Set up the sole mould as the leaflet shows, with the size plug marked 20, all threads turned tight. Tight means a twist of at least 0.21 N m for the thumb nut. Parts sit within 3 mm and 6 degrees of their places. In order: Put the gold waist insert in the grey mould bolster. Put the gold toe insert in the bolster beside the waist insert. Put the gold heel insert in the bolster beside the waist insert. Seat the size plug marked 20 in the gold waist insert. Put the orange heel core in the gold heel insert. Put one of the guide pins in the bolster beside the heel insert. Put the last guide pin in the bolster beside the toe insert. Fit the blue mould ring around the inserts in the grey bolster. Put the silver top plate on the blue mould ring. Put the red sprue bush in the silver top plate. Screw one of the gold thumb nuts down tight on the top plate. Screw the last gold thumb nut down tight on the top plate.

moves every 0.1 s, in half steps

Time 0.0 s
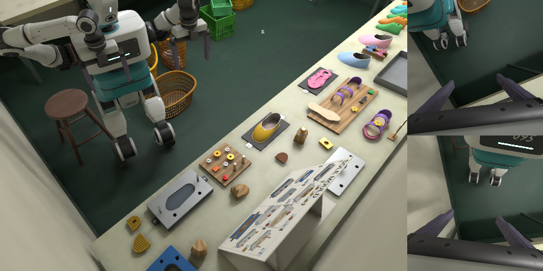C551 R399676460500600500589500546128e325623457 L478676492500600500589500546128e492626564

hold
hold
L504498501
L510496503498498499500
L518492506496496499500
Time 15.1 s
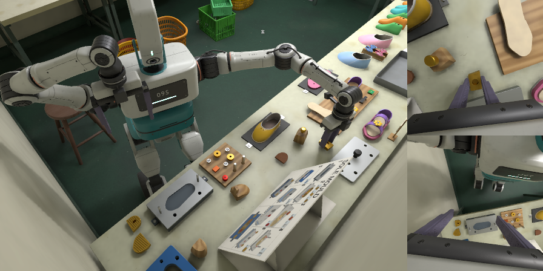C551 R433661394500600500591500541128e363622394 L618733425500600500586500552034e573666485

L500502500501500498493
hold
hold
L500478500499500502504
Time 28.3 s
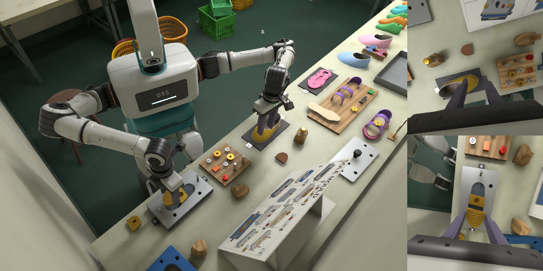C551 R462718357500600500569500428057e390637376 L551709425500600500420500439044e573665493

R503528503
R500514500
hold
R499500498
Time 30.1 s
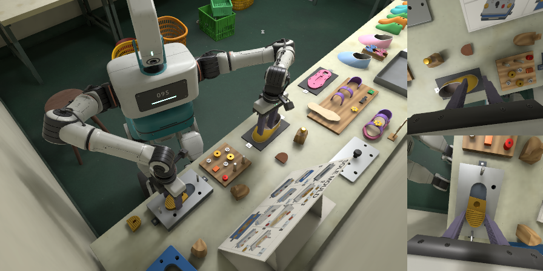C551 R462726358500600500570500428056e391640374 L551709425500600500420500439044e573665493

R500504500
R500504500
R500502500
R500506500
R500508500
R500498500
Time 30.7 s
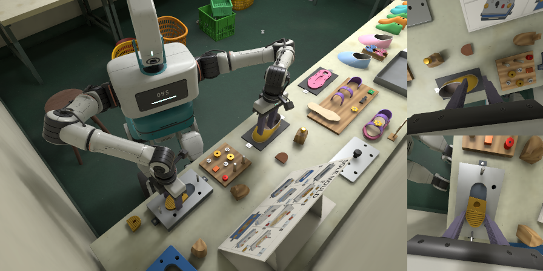C551 R462727358500600500570500428056e392641374 L551709425500600500420500439044e573665493

hold
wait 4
R500500500500500500510
hold
hold
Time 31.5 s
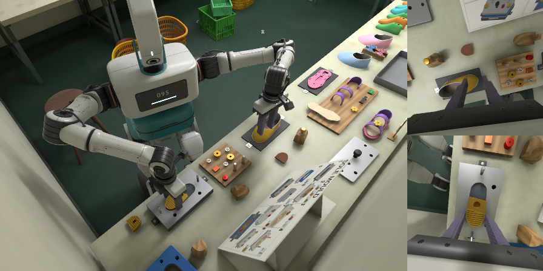C551 R462727357500600500570500428056e392641374 L551709425500600500420500439044e573665493

hold
hold
hold
R500496500
R498478499
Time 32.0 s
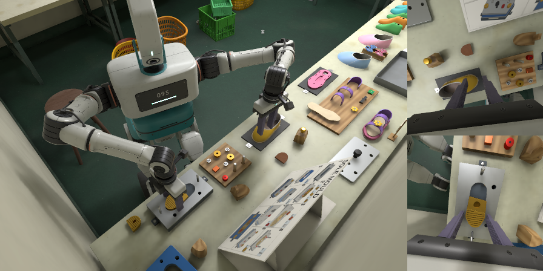C551 R462727358500600500570500428066e391641374 L551709425500600500420500439044e573665493

R494456498501500498494
R476436489
R452430477500498500500
R424448463
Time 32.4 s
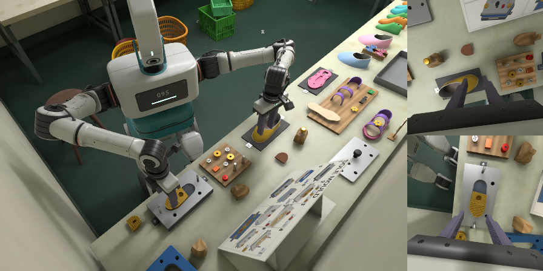C551 R457714355501600500570500429063e385637376 L551709425500600500420500439044e573665493

R402474452499496502500e421500508
R392498449499496502500e418510509
R397516453500496500500e423520506
R420540461500496500500
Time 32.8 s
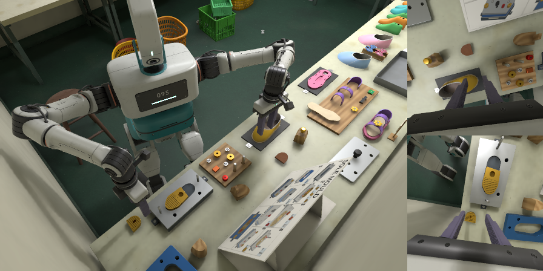C551 R437712346501600500572500431060e367640378 L551709425500600500420500439044e573665493

R447560474
R474566488
R493558496499500502500e494534486
R500542500e498530487
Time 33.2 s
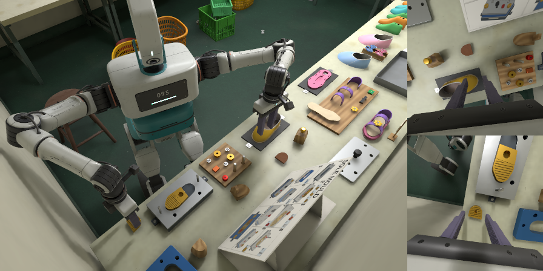C551 R427725341500600500573500432060e361647376 L551709425500600500420500439044e573665493

R500528500
R500514500
R500506500
hold
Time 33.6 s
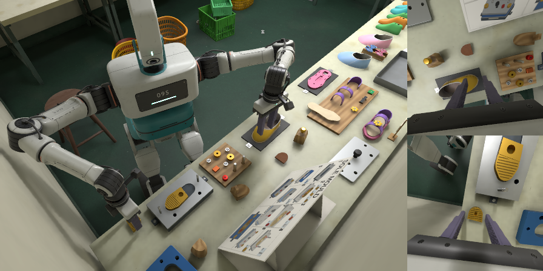C551 R427729341500600500573500432060e361649375 L551709425500600500420500439044e573665493

hold
R501512498
R501522498
R499520498
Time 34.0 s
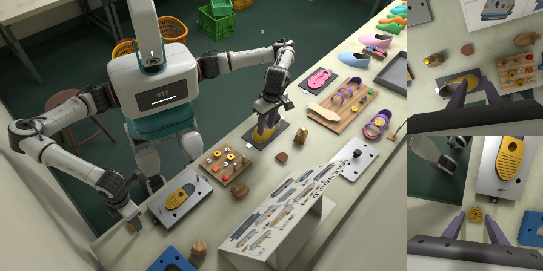C551 R427732341500600500573500432060e361650374 L551709425500600500420500439044e573665493

R500512500
R500506500
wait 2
R500500500500500500483
hold
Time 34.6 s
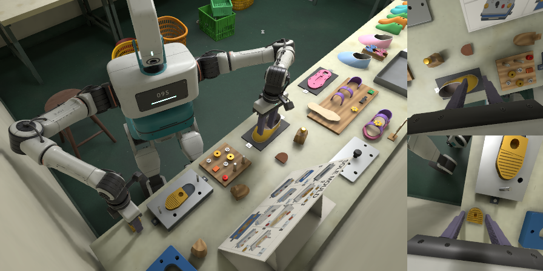C551 R427734340500600500573500432060e362651374 L551709425500600500420500439044e573665493

hold
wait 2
R500500500500500500493
hold
hold
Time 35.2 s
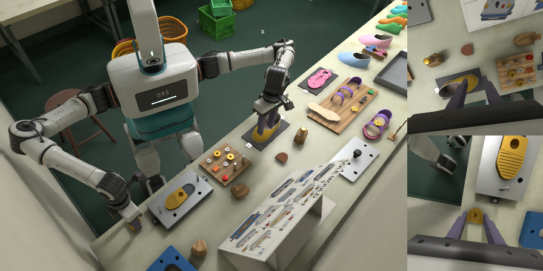C551 R427734340500600500573500432048e362651374 L551709425500600500420500439044e573665493

R500476500500500500504
R502448501
R511416505
R521402513
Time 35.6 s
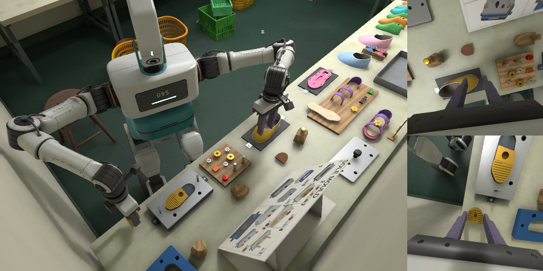C551 R429721341500600500573500432048e362648375 L551709425500600500420500439044e573665493

R551410532e539454510
R581434551e563452506
R600464563499502502500e577462502
R607488567500504500500e584474500
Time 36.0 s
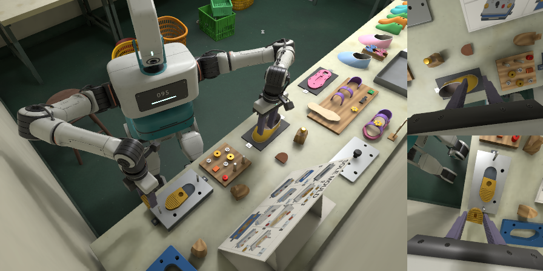C551 R447709353499600500572500431048e374639377 L551709425500600500420500439044e573664493

R609500570e587482501
R609504568501502498500e591488504
R599514561501502498500e586494507
R583528552501502498500
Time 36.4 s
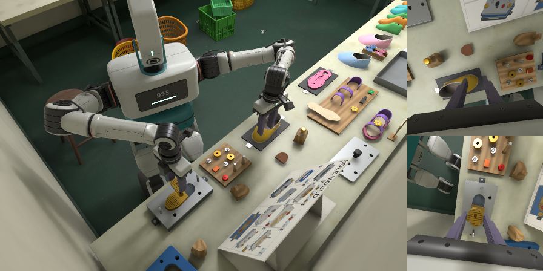C551 R469711367499600500571500430048e394636377 L551709425500600500420500439044e573664493

R554544535
R530550517
R511542505
R502528501
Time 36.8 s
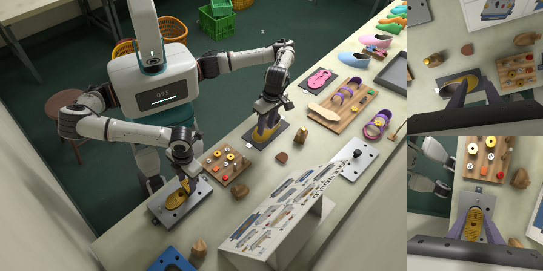C551 R475721371500600500571500429048e402639377 L551709425500600500420500439044e573665493

R500514500
R498504499
R498500499
R500500500
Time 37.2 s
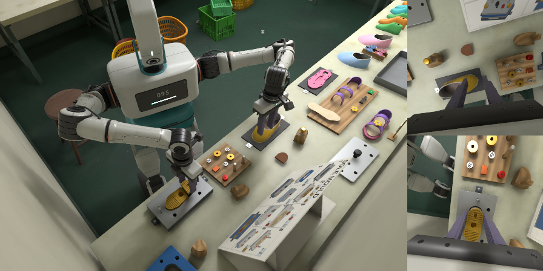C551 R475722370500600500571500429048e402640376 L551709425500600500420500439044e573665493

hold
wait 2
R500500500500502500490
R500504500
R500508500
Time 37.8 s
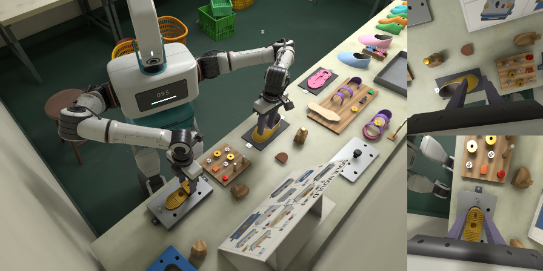C551 R475723370500600500570500429048e402640376 L551709425500600500420500439044e573665493

R500510500
R500510500
R500510500
R500510500
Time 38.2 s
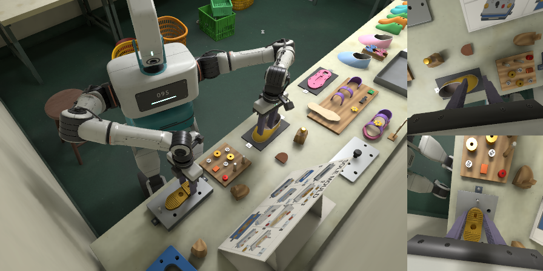C551 R475725370500600500570500429047e402641376 L551709425500600500420500439044e573665493

R498510499
R498508499
R500506500
R502504501
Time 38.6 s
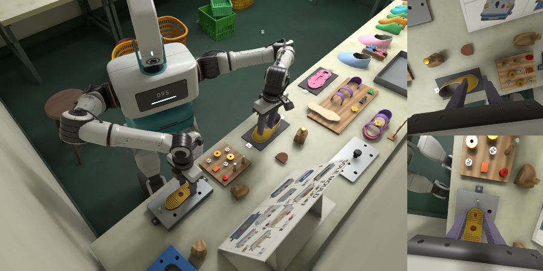C551 R475727370500600500570500429047e402642375 L551709425500600500420500439044e573665493

R500504500
R500506500
R500508500
R500500500
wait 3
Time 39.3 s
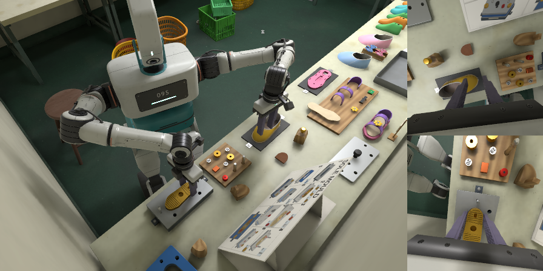C551 R475727370500600500570500429047e402642375 L551709425500600500420500439044e573665493

hold
hold
R500500500500500500510
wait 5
L500500500500500500482
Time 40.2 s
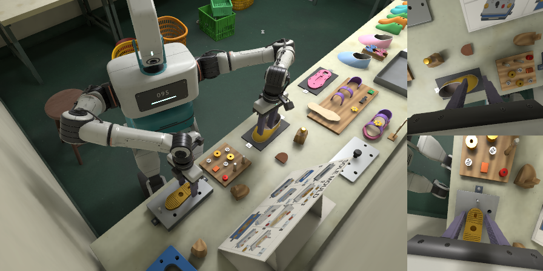C551 R475727370500600500570500429057e402642375 L551709425500600500420500439044e573665493

R499488502 L487500496
R499466502 L468502488
R493442502 L444502479
R486422506 L423502471
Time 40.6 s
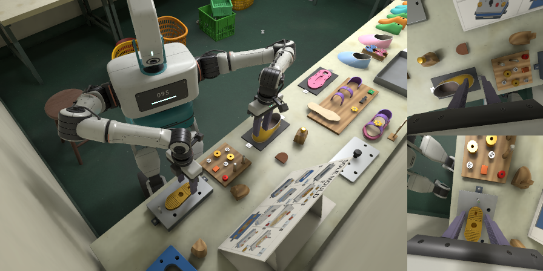C551 R475720371500600500570500429057e401639376 L544709422500600500420500439028e573663488

R473410515 L408502464
R457404525e453454524 L397502459e480466421
R442406533e440454526 L391504459e471464414
R432410538e434462526 L389504459e464468410
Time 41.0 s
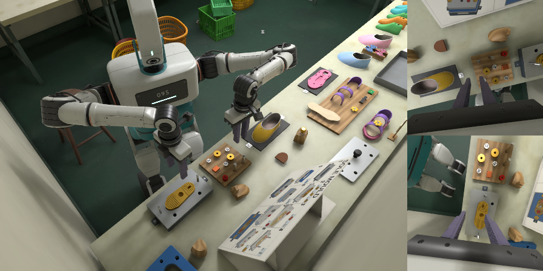C551 R466700376500600499570499429057e391630381 L522710414501600500420501439026e569656471

R430416540e431470528 L392508457499502502500e457474408
R428418539e435474531 L396512458e451480412
R429418542e438478532 L410528465e456492424
R430420540e443480531 L431546473e465506442
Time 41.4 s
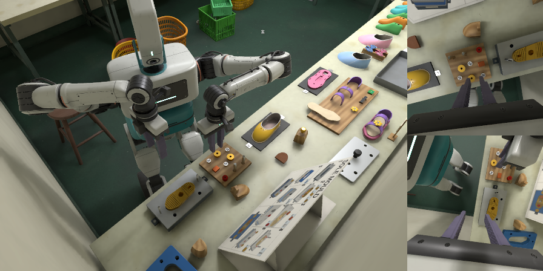C551 R450681384501600499570499429057e375624388 L500713405501600500420501440026e558652451

R437426536 L459556484
R442436533 L485554494
R452446527 L499544498
R462456522 L500532500
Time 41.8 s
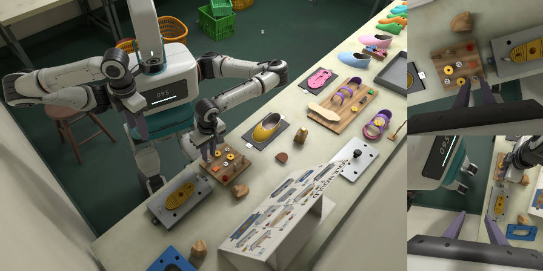C551 R438667392501600499570499429057e365622393 L494724403500600500420500440026e556656446

R473468515 L500518500
R482478511 L502508501
R490488505
hold
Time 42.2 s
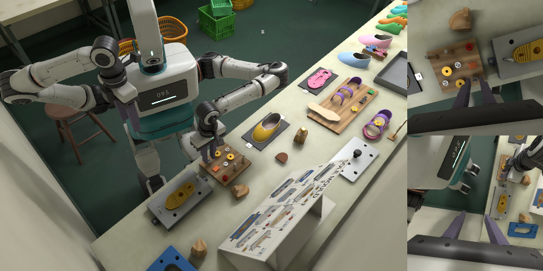C551 R433662394500600500570500429057e363621395 L494727403500600500420500440026e557658446

hold
R500500500 L500502500
L500510500
L499518502500498500500
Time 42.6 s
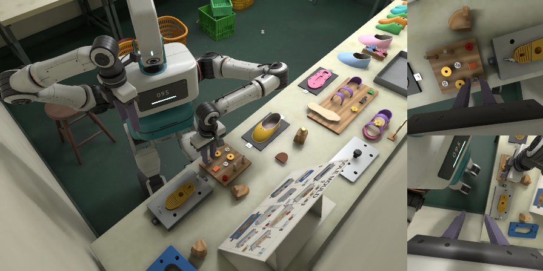C551 R433661394500600500570500429057e363621395 L494728403500600500420500440026e557658446

L499516502
L500512500
hold
hold
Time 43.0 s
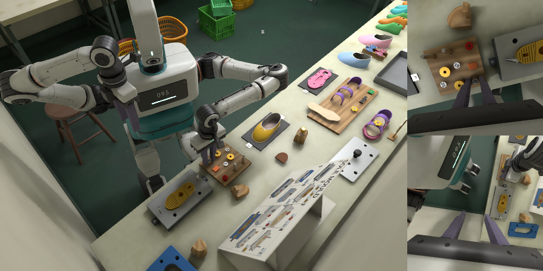C551 R433661394500600500570500429057e363621395 L494731403500600500420500439026e557660445

L500500500500500500474
hold
hold
hold
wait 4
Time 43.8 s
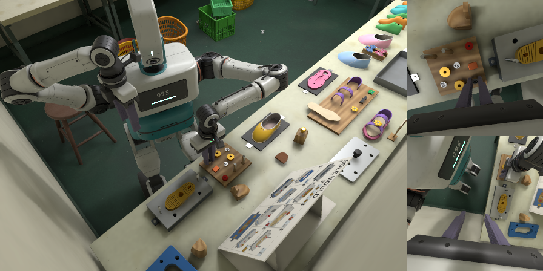C551 R433662394500600500570500429057e363621395 L494731403500600500420500439016e557660445

L500480500
L499456498e494474505
L494434492e485462500
L487422480501498498500e478460491
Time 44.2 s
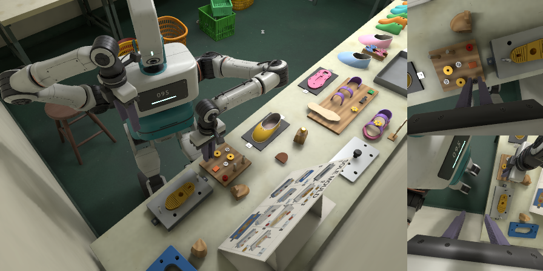C551 R433661394500600500570500429057e363621395 L494722402500600500421500439016e556655446

L469426455500490500500e457460470
L452442429500482500500
L442466414500476500500
L438488406500474500500
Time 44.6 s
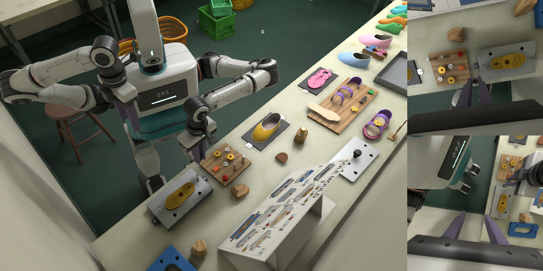C551 R433662394500600500570500429057e363621395 L485709389500600501428501430016e543648436

L438504406498474499500
L441512409498474499500e411504448
L451524421496476499500
L461534436496480499500
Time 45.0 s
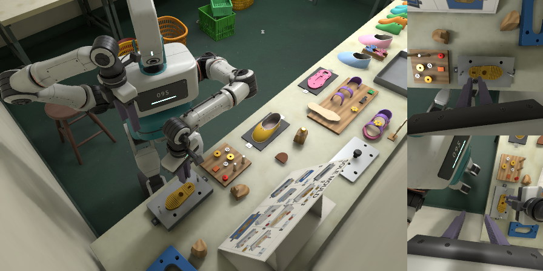C551 R433662394500600500570500429057e363621395 L472711370501600501443501418016e523650424

L475544459498488501500
L487548480498494501500
L497540491
L499526498
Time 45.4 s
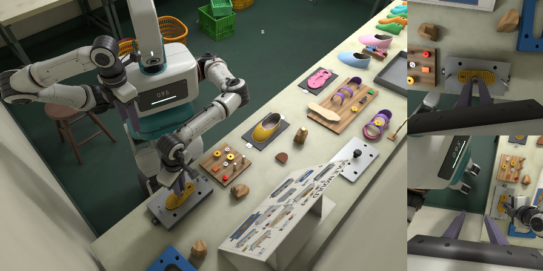C551 R433661394500600500570500429057e363621395 L468720364500600500448500415016e518655420

L500514500
hold
hold
L500500500
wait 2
L500502500
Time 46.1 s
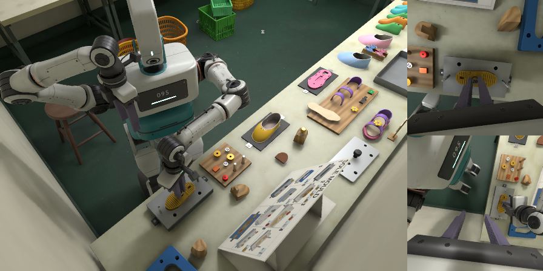C551 R433662394500600500570500429057e363621395 L468722364500600500448500415016e519656420

L502506501
L502508501
L500510500
L500512500
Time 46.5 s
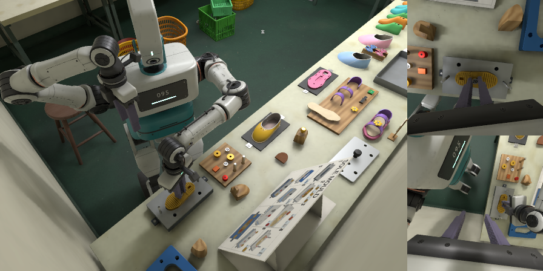C551 R433662394500600500570500429057e363621395 L469724364500600500448500415016e519657420

L500510500
hold
hold
L500504500500500500510
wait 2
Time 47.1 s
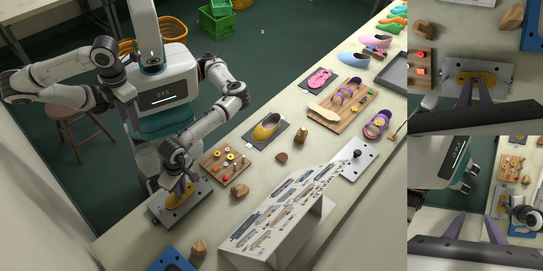C551 R433661394500600500570500429057e363621395 L469725364500600500448500415016e519657420

hold
hold
L500496500e498490501
L500492500
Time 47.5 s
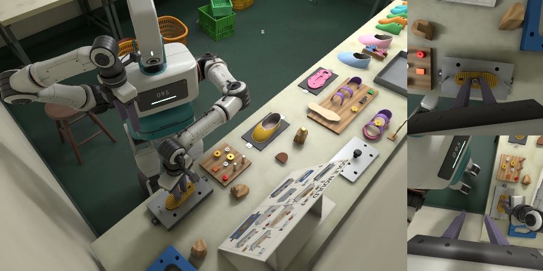C551 R433661394500600500570500429057e363621395 L469725364500600500448500415026e519657420

L500488500
L500488500502500501473
L500488500
L500492500
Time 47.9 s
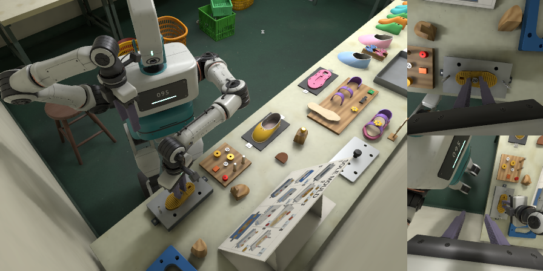C551 R433662394500600500570500429057e363621395 L469723364500600501448500415012e518656420

hold
hold
L500502500
L500506500
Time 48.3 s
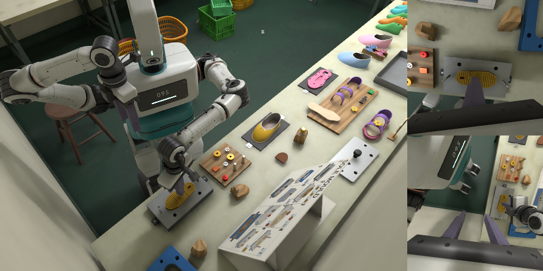C551 R433661394500600500570500429057e363621395 L469722364500600501448500415000e518656420

L500512500
L500512500
L500512500
L499516502
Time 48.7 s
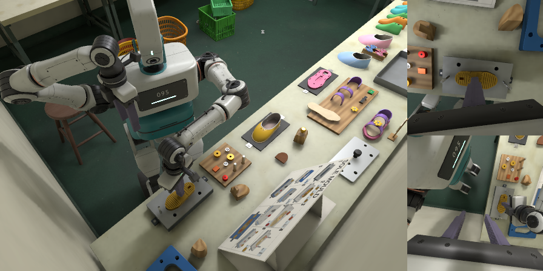C551 R433661394500600500570500429057e363621395 L468724364500600500448500415000e519657420

L500518500
L500518500
L500518500
L500522500
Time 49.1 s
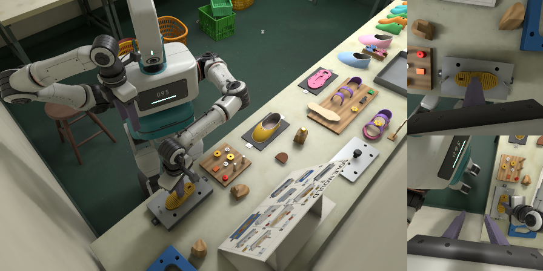C551 R433661394500600500570500429057e363621395 L468725364500600500448500415000e519657419

L500526500
L500532500
L500536500
L501502498
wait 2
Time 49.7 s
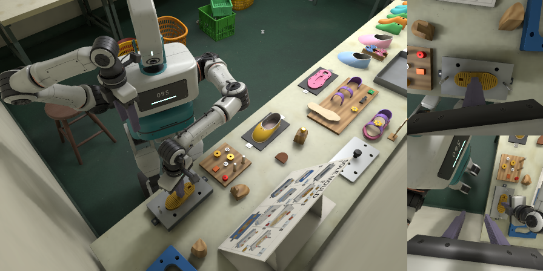C551 R433662394500600500570500429057e363621395 L469725363500600501448501415000e519658419

hold
hold
hold
L501482502
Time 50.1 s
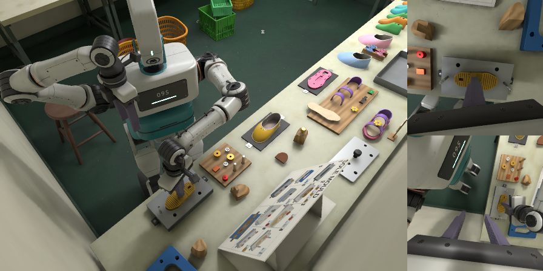C551 R433661394500600500570500429057e363621395 L469725364500600501448501415000e519658419

L507458506500496500528
L520440518498482499500
L536438534500464500500e541456531
L554454550500442500500e561458541
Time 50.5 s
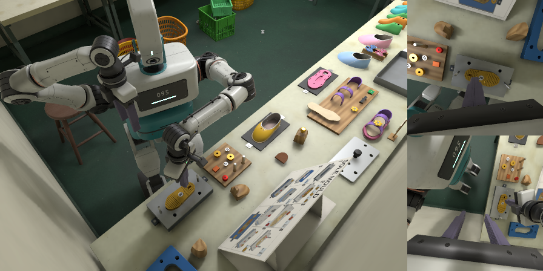C551 R433661394500600500570500429057e363621395 L473714368500600500461500408000e524651423

L568474560500424500500e576468552
L572490565502416501500e580476559
L574498568502414501500e575480562
L572508567502414501500e570484567
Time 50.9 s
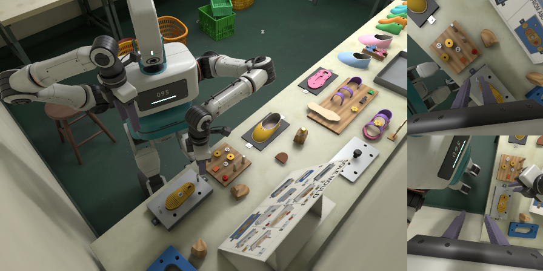C551 R433661394500600500570500429057e363621395 L488711382500600499520499402028e541645436

L570518567502416501500e564490567
L557536554502430501500
L541552537502448499500
L521558521502472499500
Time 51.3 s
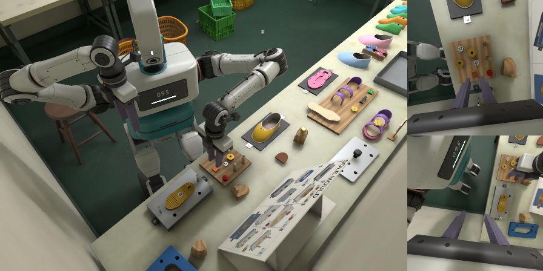C551 R433661394500600500570500429057e363621395 L500718393500600499567500425028e553645448

L507554506
L502540501
L500526500502500501500
L500514500
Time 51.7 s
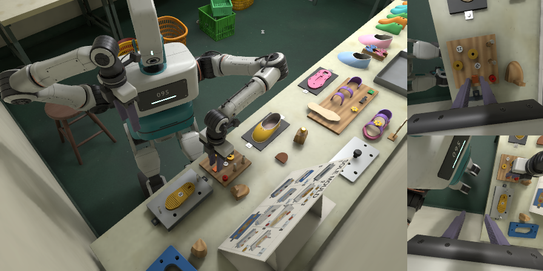C551 R433661394500600500570500429057e363621395 L501728394500600500570500428028e554649447

L500506500500500500500
hold
hold
L500508500e498496499
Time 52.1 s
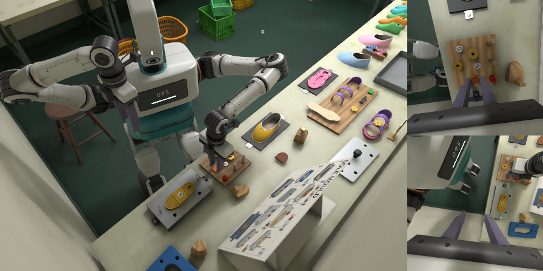C551 R433661394500600500570500429057e363621395 L501728394500600500570500428028e554650447

L500516500
L500516500
L500512500
L500506500
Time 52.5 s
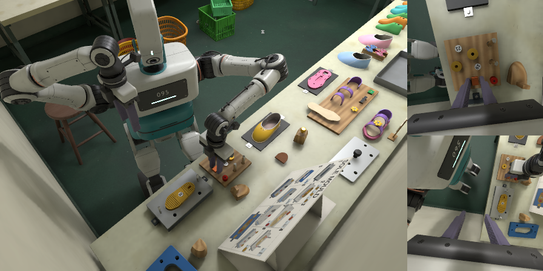C551 R433662394500600500570500429057e363621395 L501731394500600500570500428028e554650446

hold
hold
L500500500500500500472
hold
hold
